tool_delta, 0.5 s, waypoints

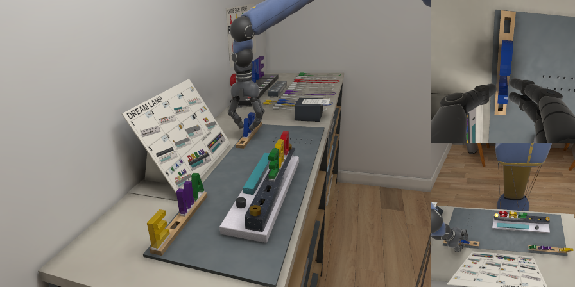R 84 461 1264, 1 100 0, 93 -1 -37, 26, tips 0 -25 176, 15 23 178, -15 23 178. Base. Camera 1392, -3 39 92, 100 9 0

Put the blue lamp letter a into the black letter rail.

R500500513500500500492t500508500i500495500m500496500 B500500500
